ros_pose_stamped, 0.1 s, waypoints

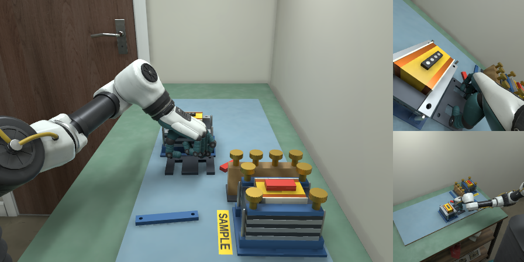R 382 -492 29, -1 0 -100, 36 -93 0, 25, tips 16 19 107, 16 74 108, 6 44 74, -10 40 66, -21 39 60. Base. Camera -217 -748 398, 85 34 -41, 37 -93 -1
pose: {position: {x: 0.3824, y: -0.4915, z: 0.0286}, orientation: {x: -0.983, y: -0.185, z: 0.002, w: 0.002}}
gripper: {position: 0.0247}
thumb: {thumb_x: 0.0164, thumb_y: 0.0193, thumb_z: 0.1066}
index: {index_x: 0.0163, index_y: 0.0744, index_z: 0.1080}
middle: {middle_x: 0.0063, middle_y: 0.0436, middle_z: 0.0741}
ring: {ring_x: -0.0099, ring_y: 0.0403, ring_z: 0.0662}
little: {little_x: -0.0211, little_y: 0.0387, little_z: 0.0598}
base: {forward: 0.0000, left: 0.0000, turn_left: 0.000}

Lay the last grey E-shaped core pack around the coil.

pose: {position: {x: 0.3823, y: -0.4912, z: 0.0236}, orientation: {x: -0.982, y: -0.186, z: 0.002, w: 0.001}}
thumb: {thumb_x: 0.0166, thumb_y: 0.0190, thumb_z: 0.1063}
index: {index_x: 0.0163, index_y: 0.0739, index_z: 0.1080}
middle: {middle_x: 0.0063, middle_y: 0.0436, middle_z: 0.0746}
ring: {ring_x: -0.0100, ring_y: 0.0403, ring_z: 0.0662}
little: {little_x: -0.0208, little_y: 0.0387, little_z: 0.0599}
base: {forward: -0.0004, left: -0.0007, turn_left: 0.000}
